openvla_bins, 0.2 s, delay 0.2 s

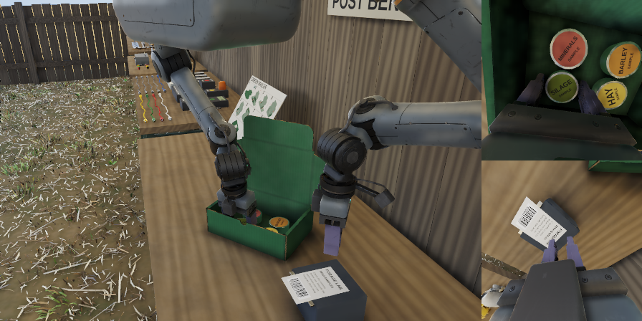R 188 172 764, 2 92 39, 36 -37 85, 22. L 1 183 1055, 13 82 56, 83 22 -51, 67. Base. Camera 611, -2 -92 -40

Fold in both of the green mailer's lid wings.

128 128 128 128 128 128 59 128 120 124 128 128 128 191 128 128 128
